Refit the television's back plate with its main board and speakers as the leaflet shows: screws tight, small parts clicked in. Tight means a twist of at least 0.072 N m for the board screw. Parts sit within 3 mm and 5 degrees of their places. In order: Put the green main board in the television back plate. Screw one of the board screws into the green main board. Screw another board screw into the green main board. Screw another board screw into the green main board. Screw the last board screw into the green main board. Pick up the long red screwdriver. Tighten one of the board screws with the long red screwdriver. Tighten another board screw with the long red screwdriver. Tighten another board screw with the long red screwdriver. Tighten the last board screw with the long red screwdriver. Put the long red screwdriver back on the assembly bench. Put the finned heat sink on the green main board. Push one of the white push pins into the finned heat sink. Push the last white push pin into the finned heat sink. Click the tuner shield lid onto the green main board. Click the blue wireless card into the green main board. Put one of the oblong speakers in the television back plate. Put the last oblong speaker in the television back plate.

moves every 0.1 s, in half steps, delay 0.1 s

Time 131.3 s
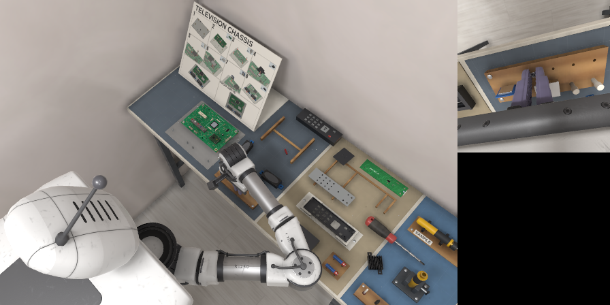C560 R474815393499600498429501571008e517760315

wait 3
R497480505500496500500
R494458513500492500500
R483448534502480501500
R473454554500468500500
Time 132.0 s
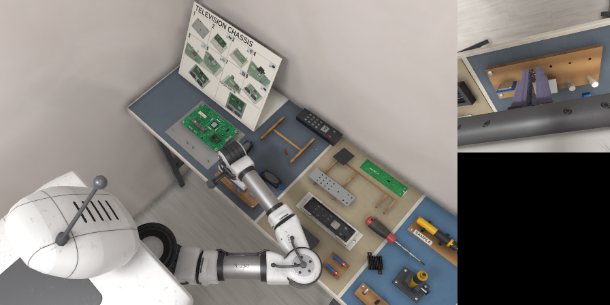C560 R474811394499600498428501569008e517758317

R468468565500458500500
R467480567500452500500
R466490568502444501500
R462496575500434500500
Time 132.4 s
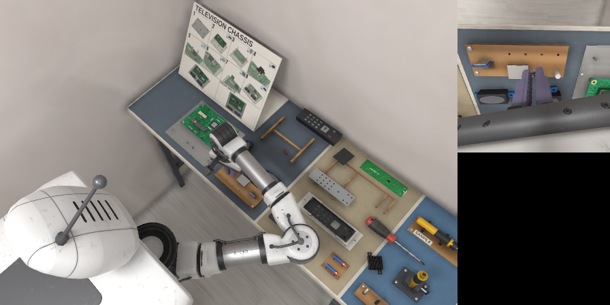C560 R468804406499600498412500548008e517754332

R456502588500424500500
R450508597500420500500e469512608
R455518590502432501500
R463528576502450501500
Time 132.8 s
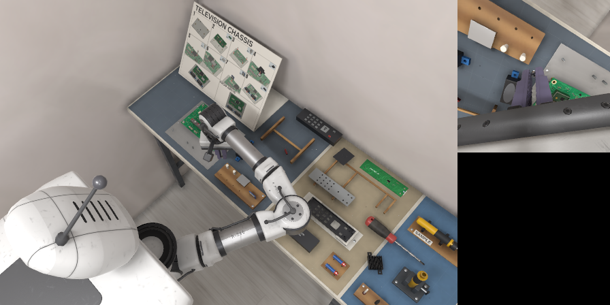C560 R460804423500600497400500500008e513754352

R478532550501470498500
R487536525501484498500
R495524508
hold
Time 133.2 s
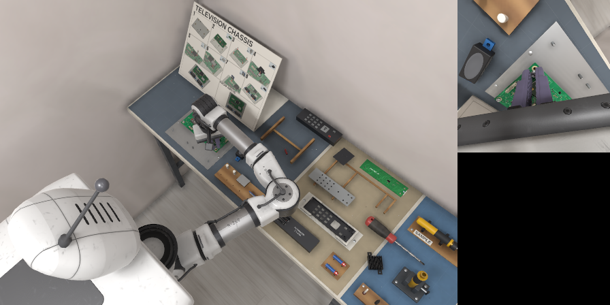C560 R455810434501600498403500475008e508758363

hold
hold
R503510499500494500500
R503518499500488500500
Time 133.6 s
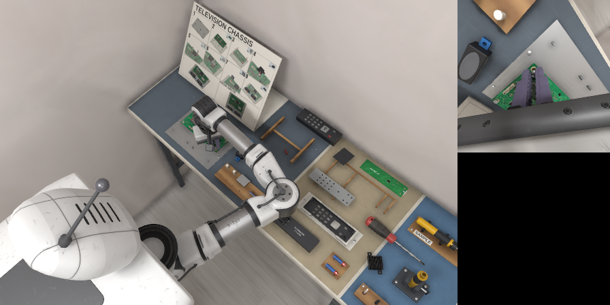C560 R454811434500600498403500474008e508758363

R501516498499490502500
R500506500
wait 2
R500502500
R500506500501508498500
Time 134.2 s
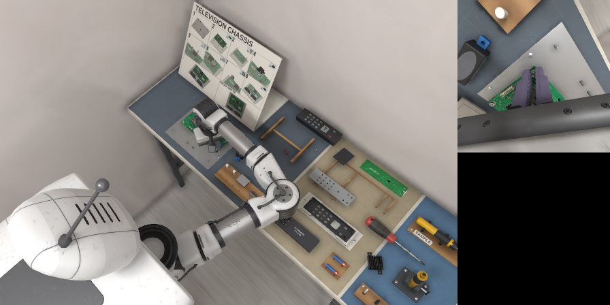C560 R455814434500600498405499469008e508760363

R500506500501548498500
R502504501501592498500
R502504501500620500500
R503504499500626500500
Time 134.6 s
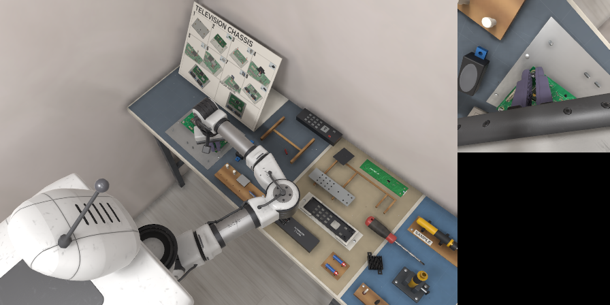C560 R454814434500600498400500498008e508760363

R503504499501626498500
R503504499501626498500e501502498
R501504498499628497500
R501504498499628497500
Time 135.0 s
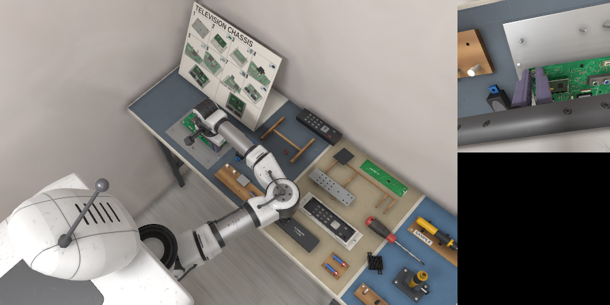C560 R455814434500600498433501574008e508759363

R501504498501628498500
R500504500501626498500
R500504500500626500500
R500504500500626500500
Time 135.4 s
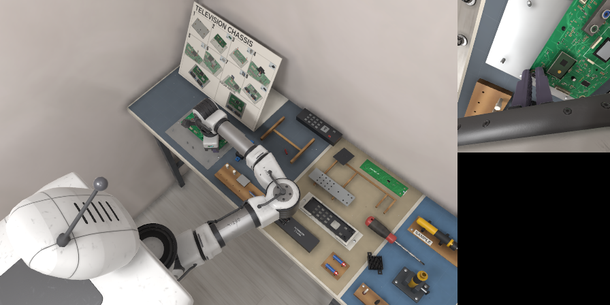C560 R455814434500600499513501599008e508758363

R500504500500628500500
R500502500499628497500
R500502500499628497500
R500502500501626498500
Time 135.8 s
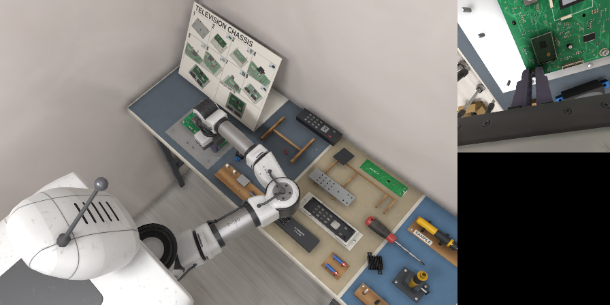C560 R454814434500600498584501554008e508756363

R500502500501626498500
R500502500501626498500e500500500
R500502500501626498500
R500502500501624498500
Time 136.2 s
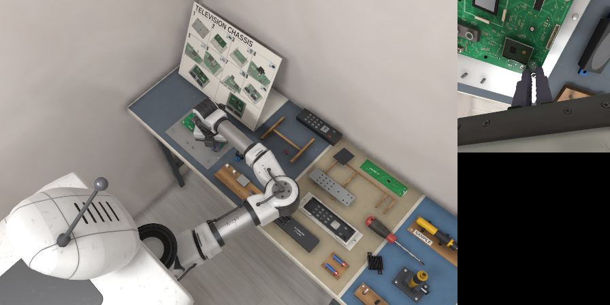C560 R454814434500600498596499471008e508754363

R499502502500624500500
R499502502500626500500
R499502502501626498500
R500502500501626498500
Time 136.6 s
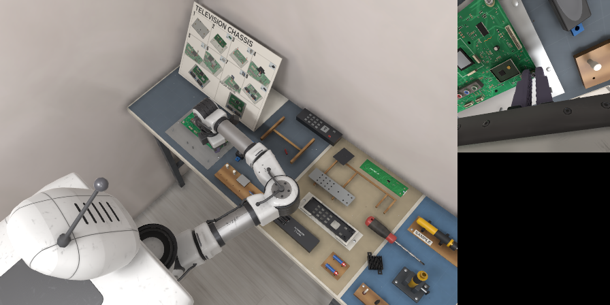C560 R454814434500600498540498409008e508753363

R502502501501626498500
R502502501500618500500
R502502501500578500500
hold
